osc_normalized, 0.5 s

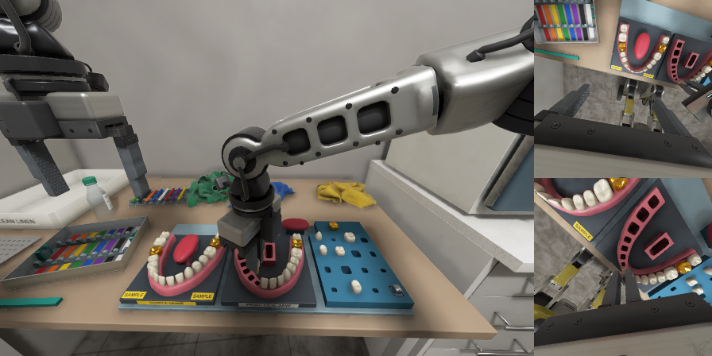R 365 27 112, 0 0 -100, 86 -51 0, 9. L 352 244 273, 0 0 -100, 0 -100 0, 110. Base. Camera 132 1 394, 90 1 -43, 1 -100 0

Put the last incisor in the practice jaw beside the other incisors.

[0.002, -0.001, -0.117, -0.009, 0.001, -0.045, 1.00, 0.000, 0.000, 0.000, 0.000, 0.000, 0.000, -1.00, 0.000, 0.000, 0.000]
